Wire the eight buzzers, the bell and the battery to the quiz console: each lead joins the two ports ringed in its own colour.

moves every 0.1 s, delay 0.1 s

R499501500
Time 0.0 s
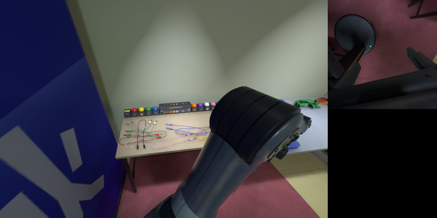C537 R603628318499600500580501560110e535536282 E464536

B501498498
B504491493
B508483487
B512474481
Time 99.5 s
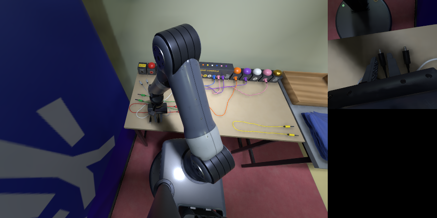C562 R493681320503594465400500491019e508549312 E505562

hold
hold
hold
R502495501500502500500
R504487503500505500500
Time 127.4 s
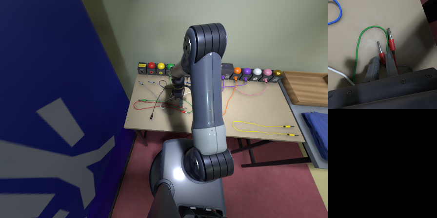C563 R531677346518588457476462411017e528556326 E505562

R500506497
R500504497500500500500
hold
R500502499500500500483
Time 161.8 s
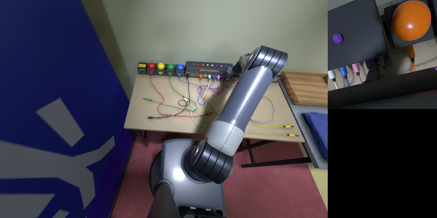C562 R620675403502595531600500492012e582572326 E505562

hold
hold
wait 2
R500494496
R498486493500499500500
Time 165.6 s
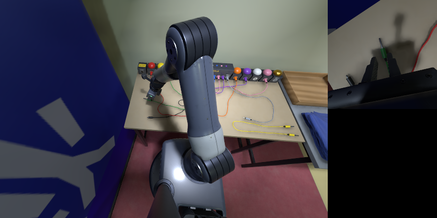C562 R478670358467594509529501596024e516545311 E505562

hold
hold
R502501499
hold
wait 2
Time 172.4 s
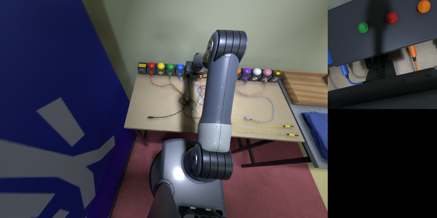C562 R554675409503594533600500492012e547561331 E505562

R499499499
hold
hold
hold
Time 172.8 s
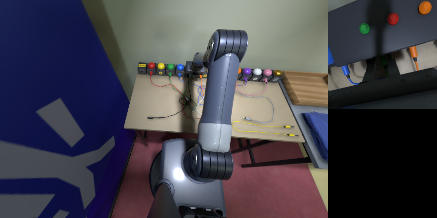C563 R554675409502595532600501492022e547560330 E505562

hold
hold
R501495497
R501487493500501500500
R501478485500505500500
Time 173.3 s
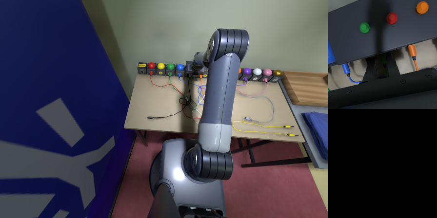C563 R554672407502595533600501492022e547558328 E505562

R502475477500509500500
R506480465500515500500
R510489456500521500503
R511494451500525500500
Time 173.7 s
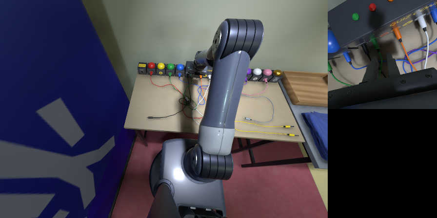C562 R556664396508594532597501475022e547549321 E505562

R512495448500527500500
R513498447500528500500
R514501445500528500500
R514504444500528499500
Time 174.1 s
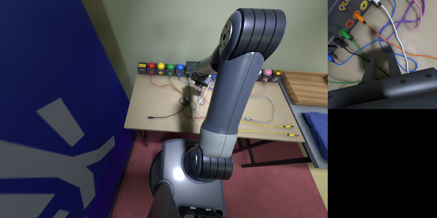C562 R561662374520594527579501439025e546540310 E505562

R513507444500528499500
R513511444500527500500
R514514444500526500500
R513514447500524500500
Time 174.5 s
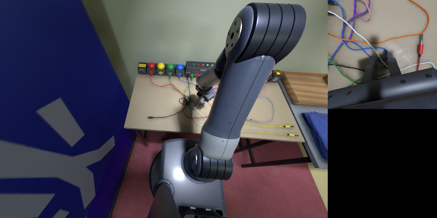C562 R567665349529594517549501413025e546535303 E505562

R511513453500521500500
R508510466500516500500
R505507478500510500500
R503504489500505500500
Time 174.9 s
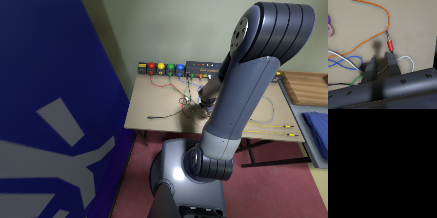C562 R571670331533594508522501402025e548535302 E505562

hold
R500502499
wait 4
R500502500
hold
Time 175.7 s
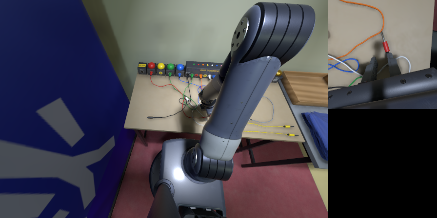C562 R571670330533594508521501402025e548535302 E505562

hold
hold
R507505497500499500500
R514510495
R516517494500498500500
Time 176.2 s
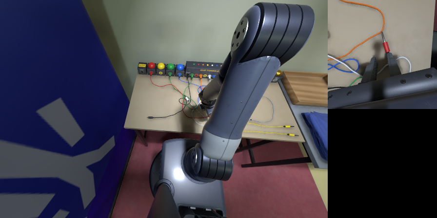C562 R572671330533594508521501402025e549535303 E505562

R515522495
R509521497500499499500
R503517499
R500511499
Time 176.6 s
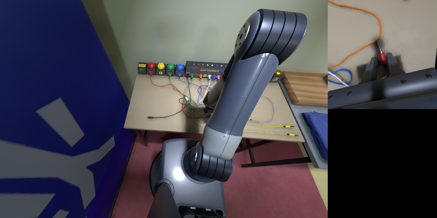C562 R578679328533594508523500403025e555541310 E505562

R500507499
R500504499500500500475
hold
hold
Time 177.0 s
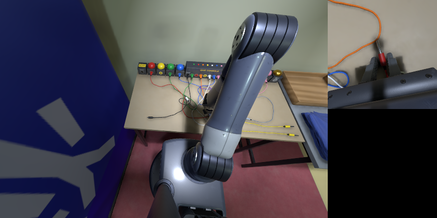C562 R578681328534594508523500403022e555543313 E505562

hold
hold
hold
hold
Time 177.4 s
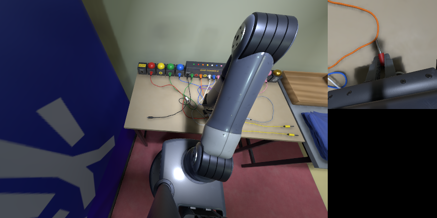C562 R578681327534594507523499403012e555543313 E505562

hold
hold
hold
hold
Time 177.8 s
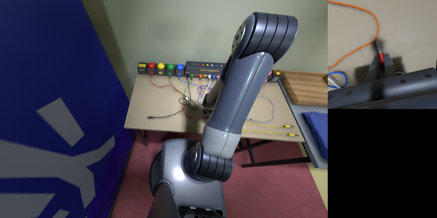C562 R578681327534594507523499403012e555543313 E505562

hold
hold
hold
hold
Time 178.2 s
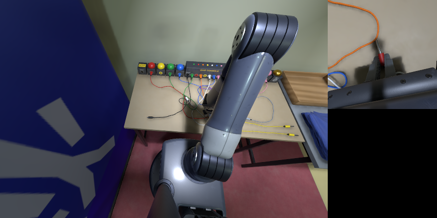C562 R578681327534594507523499403012e555543313 E505562

hold
hold
hold
R499498505501499501500
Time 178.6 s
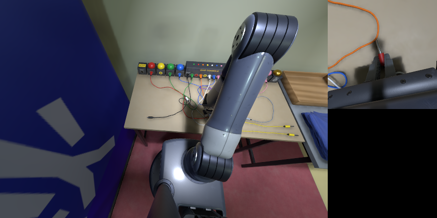C562 R578681327534594507523499403012e555543313 E505562

R498490507501498501500
R498477509501495500500
R496469515500491500500
R491476529500484500500
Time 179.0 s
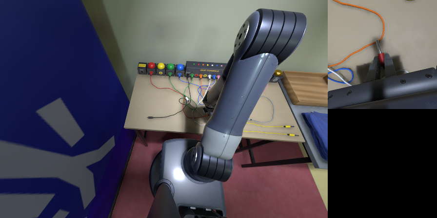C562 R577675330533594510527500404012e554539307 E505562

R488488541500477501500
R486496548499472501500
R486499549499471501500
R486500550499470501500
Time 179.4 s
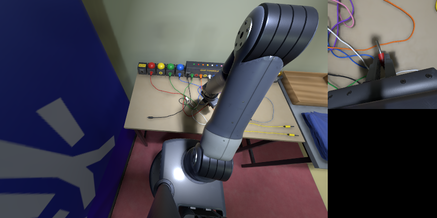C562 R573668347528594519556500417012e550536304 E505562

R486499551500469501500
R486500552501469500500
R485500552502469499500
R486502552502470499500
